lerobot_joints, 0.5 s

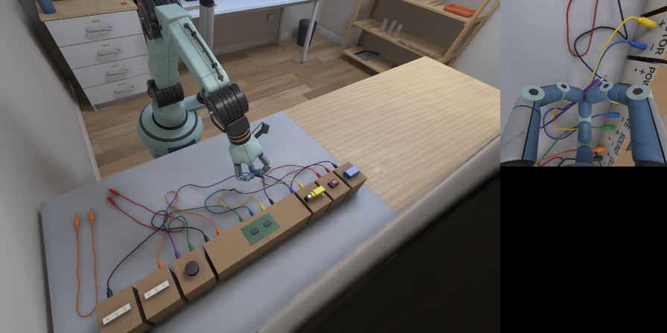R joints -3 8 87 14 57 12, 556 75 80, 23 22 -95, 94 -29 16, 4, tips 0 -9 133, 9 6 129, -7 6 133. Torso joints 25. Base. Camera 885 -189 636, -50 38 -78, 54 84 6
{"j1.pos": -2.6, "j2.pos": 8.0, "j3.pos": 87.5, "j4.pos": 13.7, "j5.pos": 57.4, "j6.pos": 12.0, "grip.pos": 3, "thumb_x.pos": 0.0, "thumb_y.pos": -8.8, "thumb_z.pos": 132.5, "index_x.pos": 9.4, "index_y.pos": 5.8, "index_z.pos": 129.1, "middle_x.pos": -7.3, "middle_y.pos": 6.5, "middle_z.pos": 133.1, "t1.pos": 25.1, "forward.pos": 0.0, "left.pos": 0.0, "turn_left.pos": 0.0}

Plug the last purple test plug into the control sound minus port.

{"j1.pos": 5.9, "j2.pos": 8.4, "j3.pos": 91.3, "j4.pos": 8.3, "j5.pos": 44.0, "j6.pos": 45.4, "grip.pos": 0, "thumb_x.pos": 0.0, "thumb_y.pos": -2.8, "thumb_z.pos": 127.6, "index_x.pos": 8.1, "index_y.pos": 5.3, "index_z.pos": 129.2, "middle_x.pos": 1.6, "middle_y.pos": -1.7, "middle_z.pos": 125.1, "t1.pos": 25.1, "forward.pos": 0.2, "left.pos": 0.0, "turn_left.pos": 0.0}
